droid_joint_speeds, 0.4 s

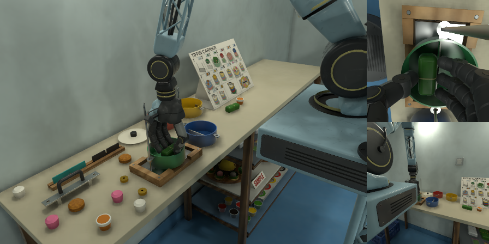R joints -15 34 4 129 -7 17 23, 524 155 81, 0 0 -100, 100 3 0, 29, tips 0 -28 176, 30 24 179, 0 25 178, -30 25 178. Torso joints 557. Base. Camera -72 759 592, 59 -67 -45, -76 -64 -4

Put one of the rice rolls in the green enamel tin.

[0.00, 0.00, 0.00, 0.00, 0.00, 0.00, 0.00, 0.79, 0.000, -0.010, 0.003, 0.000, 0.008, 0.002, 0.000, 0.009, 0.003, 0.000, 0.011, 0.002, 0.000, 0.000, 0.000, 0.000]
